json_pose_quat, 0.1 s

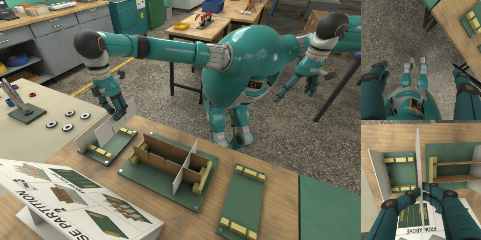R 241 -693 195, 6 5 -100, 70 71 8, 0, tips 0 -7 144, 12 6 147, -12 7 146. L 367 -55 222, 0 0 -100, 0 -100 0, 126, tips 0 75 145, 12 -74 147, -12 -74 147. Base. Camera 744 -642 602, -69 25 -68, 33 94 2
{"right": {"position": [0.241, -0.693, 0.195], "rotation": [0.015, 0.379, 0.925, 0.035], "gripper": 0.000, "thumb": [0.000, -0.007, 0.144], "index": [0.012, 0.006, 0.147], "middle": [-0.012, 0.007, 0.146]}, "left": {"position": [0.367, -0.055, 0.222], "rotation": [0.000, -1.000, 0.000, 0.000], "gripper": 0.126, "thumb": [0.000, 0.075, 0.145], "index": [0.012, -0.074, 0.147], "middle": [-0.012, -0.074, 0.147]}, "base": [0.000, 0.000, 0.000]}

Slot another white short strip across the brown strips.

{"right": {"position": [0.276, -0.656, 0.193], "rotation": [0.013, 0.380, 0.924, 0.041], "thumb": [0.000, 0.021, 0.126], "index": [0.012, -0.018, 0.133], "middle": [-0.012, -0.016, 0.134]}, "left": {"position": [0.368, -0.055, 0.222]}}
